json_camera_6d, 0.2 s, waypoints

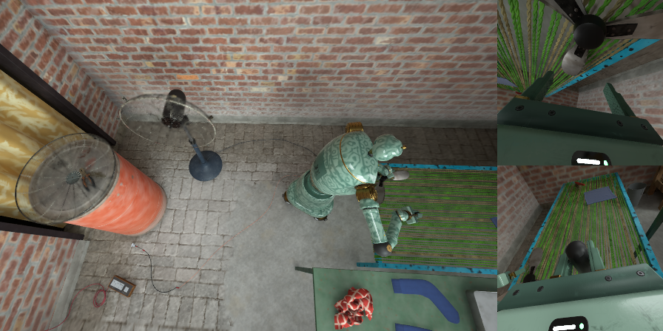R 1165 337 1502, 91 4 41, 15 90 -41, 26. L 1214 63 1873, 65 13 75, -30 -87 40, 94. Base. Camera 2359, -4 -40 -91
{"right": {"position": [1.165, 0.337, 1.502], "rotation": [0.381, -0.435, -0.816, 0.146, 0.900, -0.411], "gripper": 0.026}, "left": {"position": [1.214, 0.063, 1.873], "rotation": [-0.700, 0.483, 0.526, -0.296, -0.866, 0.402], "gripper": 0.094}, "base": [0.000, 0.000, 0.000]}

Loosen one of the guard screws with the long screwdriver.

{"right": {"position": [1.165, 0.337, 1.502], "rotation": [0.381, -0.435, -0.816, 0.146, 0.900, -0.412], "gripper": 0.000}, "left": {"position": [1.212, 0.053, 1.850], "rotation": [-0.700, 0.483, 0.526, -0.296, -0.867, 0.401], "gripper": 0.094}, "base": [0.000, 0.000, 0.000]}
